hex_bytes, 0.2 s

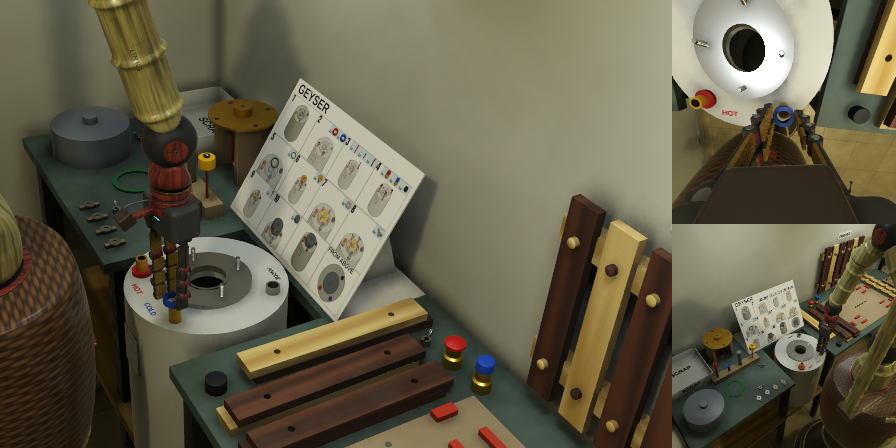R -202 905 1191, 0 100 0, 65 0 -76, 33. Base. Camera 986, 4 54 84, 100 -7 0

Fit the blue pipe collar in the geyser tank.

80B806816800800800C43800800800
